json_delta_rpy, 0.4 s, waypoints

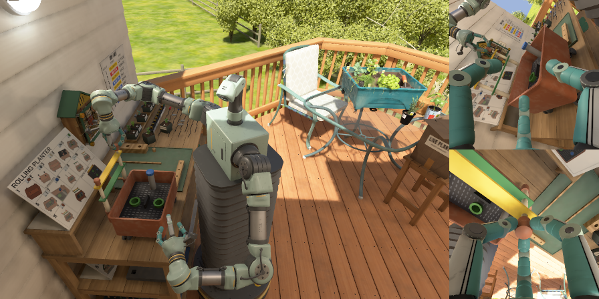R 521 -291 1220, 0 2 -100, -31 -95 -2, 22, tips 0 -19 146, 16 9 146, -18 10 146. L 391 155 1076, -11 -99 0, -86 10 -50, 67, tips 0 42 146, 36 -21 147, -36 -21 146. Base. Camera 478 867 1999, -34 -72 -61, -91 42 1

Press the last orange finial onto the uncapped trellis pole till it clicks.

{"right": {"position": {"x": -0.3, "y": 0.1, "z": -17.8}, "rotation": {"roll": 0.3, "pitch": -0.1, "yaw": 0.0}, "grip": 0.06, "thumb": {"thumb_x": 0.0, "thumb_y": 8.2, "thumb_z": -3.3}, "index": {"index_x": -9.9, "index_y": -5.2, "index_z": -5.0}, "middle": {"middle_x": 10.1, "middle_y": -6.3, "middle_z": -5.1}}, "left": {"position": {"x": -0.6, "y": -0.2, "z": 0.3}, "rotation": {"roll": 0.2, "pitch": -0.1, "yaw": 0.1}, "index": {"index_x": -0.1, "index_y": 0.1, "index_z": 0.1}, "middle": {"middle_x": -0.3, "middle_y": -0.1, "middle_z": 0.0}}, "base": {"forward": 0.0, "left": -0.2, "turn_left": 0.0}}
